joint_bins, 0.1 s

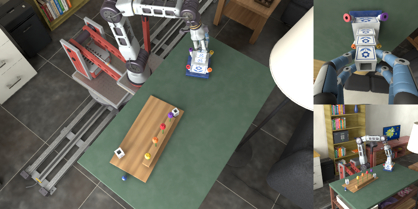R joints -21 -17 100 1 74 -95, 660 145 1055, 34 16 -93, -44 90 -1, 36, tips 18 -26 146, 18 26 146, -18 26 146, -18 -26 146. Torso joints 108. Base. Camera 973 -659 2158, -26 32 -91, 81 59 -2

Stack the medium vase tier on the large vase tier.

128 128 128 128 128 128 34 128 121 130 128 137 132 128 138 132 128 119 131 128 128 128 128
